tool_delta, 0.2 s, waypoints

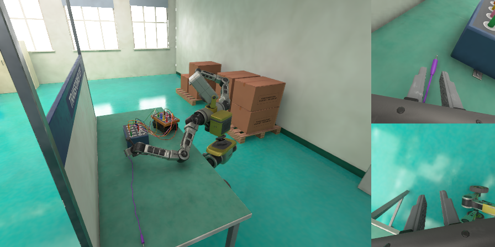R 153 597 1965, 10 98 18, 88 0 -47, 24. L -400 798 1097, -58 57 58, 72 2 70, 24. Base. Camera 858, 1 46 89, 100 -2 0

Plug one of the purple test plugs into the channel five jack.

R500500500 L488506496499500498500 B500500500
